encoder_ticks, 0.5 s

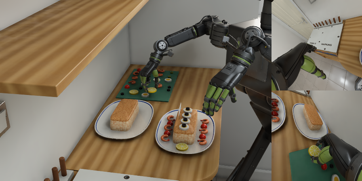R joints 100 128 -117 112 101 -44 -25, 236 -508 60, -2 17 -98, 100 5 -1, 29, tips 15 15 124, 15 75 125, 6 44 71, -10 41 63, -21 40 57. L joints 96 51 -66 125 74 -99 68, 429 178 317, 0 0 -100, -100 0 0, 96, tips 15 12 123, 21 -106 124, 4 -106 125, -13 -107 122, -28 -104 102. Torso joints 433. Base. Camera 1171 915 858, -46 -78 -43, -85 52 -4
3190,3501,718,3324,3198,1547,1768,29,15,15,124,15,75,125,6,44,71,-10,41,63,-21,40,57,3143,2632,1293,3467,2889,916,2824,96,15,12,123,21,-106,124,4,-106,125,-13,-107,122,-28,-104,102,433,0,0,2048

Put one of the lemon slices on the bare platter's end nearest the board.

3192,3380,714,3401,2813,1592,2403,14,15,19,124,15,72,125,6,44,71,-10,41,63,-21,40,57,3142,2633,1292,3468,2887,917,2824,96,15,12,123,21,-106,124,4,-106,125,-13,-107,122,-28,-104,102,434,0,0,2048
